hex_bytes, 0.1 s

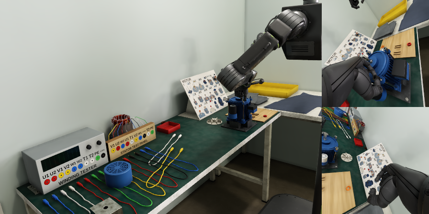R 571 304 1805, 0 100 0, -100 0 5, 10, tips 14 23 90, 15 56 92, 5 36 62, -9 34 56, -18 32 50. L 438 449 1454, -2 100 2, 6 2 -100, 4, tips 15 -27 90, 15 -49 92, 6 -38 52, -9 -35 47, -18 -35 43. Base. Camera 627, -2 29 96, 100 8 0

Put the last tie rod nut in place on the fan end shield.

800800800800800800DEC800800800800800800800800800800800800800800800800800800800800800FFF800800800800800800800800800800800800800800800800800800
